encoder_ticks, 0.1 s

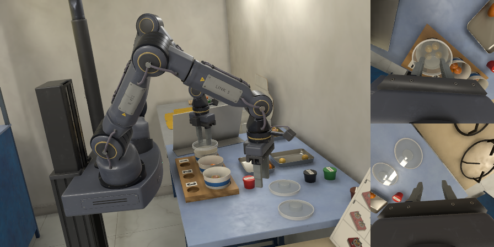R joints 12 32 2 89 -25 57 33, 502 -318 991, 1 1 -100, -50 -86 -1, 49. L joints -39 29 -30 125 -10 34 60, 356 145 958, 0 0 -100, 64 -77 0, 40. Torso joints 576. Base. Camera 329 -1271 1472, -3 96 -29, 99 0 -11
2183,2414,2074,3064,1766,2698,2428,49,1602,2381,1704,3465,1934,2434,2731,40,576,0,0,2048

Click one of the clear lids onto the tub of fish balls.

2183,2414,2074,3064,1766,2698,2428,49,1623,2414,1714,3472,1942,2391,2722,36,576,0,0,2048
